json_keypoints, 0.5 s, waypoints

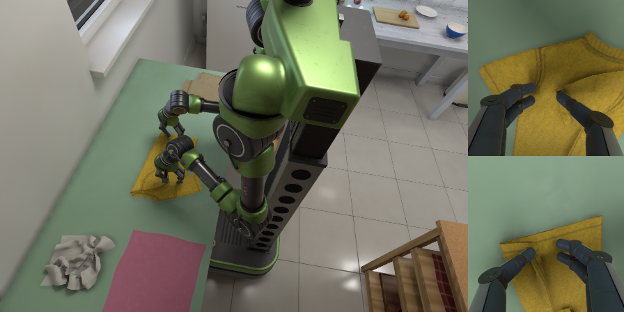R 405 -145 172, -10 2 -99, -98 16 11, 32, tips 0 -25 146, 12 24 147, -12 24 147. L 343 79 173, -10 -2 -99, 99 12 -11, 32, tips 0 25 146, 12 -24 147, -12 -24 147. Base. Camera 92 625 1190, 2 -58 -82, -98 -16 9
{"right": {"points": [417.5, -147.5, 291.8, 430.5, -149.4, 169.7, 379.7, -141.2, 175.1], "thumb": [0.0, -24.9, 145.8], "index": [11.5, 23.9, 146.7], "middle": [-11.5, 23.8, 146.7]}, "left": {"points": [356.0, 80.9, 292.1, 368.9, 82.0, 170.1, 318.0, 75.6, 175.5], "thumb": [0.0, 24.7, 145.8], "index": [11.5, -23.9, 146.9], "middle": [-11.5, -24.1, 147.1]}, "base": [0.0, 0.0, 0.000]}

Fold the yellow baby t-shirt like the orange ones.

{"right": {"points": [394.7, -149.2, 299.1, 409.6, -151.4, 177.3, 358.5, -143.1, 182.0], "thumb": [0.0, -25.1, 145.9], "index": [11.5, 24.2, 146.6], "middle": [-11.5, 23.9, 146.6]}, "left": {"points": [329.1, 79.8, 299.9, 344.3, 81.3, 178.1, 293.3, 74.2, 182.6], "thumb": [0.0, 24.8, 145.8], "index": [11.5, -24.0, 146.9], "middle": [-11.5, -24.2, 147.0]}}
